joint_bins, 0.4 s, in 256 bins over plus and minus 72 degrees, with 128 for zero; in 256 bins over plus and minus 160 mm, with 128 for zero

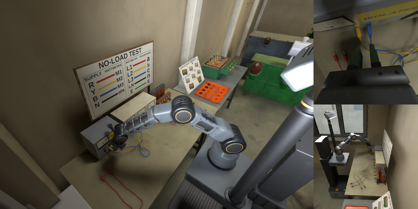R joints -34 50 77 -21 36 50, 589 310 103, 38 0 -92, 0 -100 -1, 22. Torso joints 509. Base. Camera 67 616 872, 47 -63 -62, -79 -61 2

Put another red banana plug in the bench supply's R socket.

112 133 121 123 134 147 59 128 128 128 128
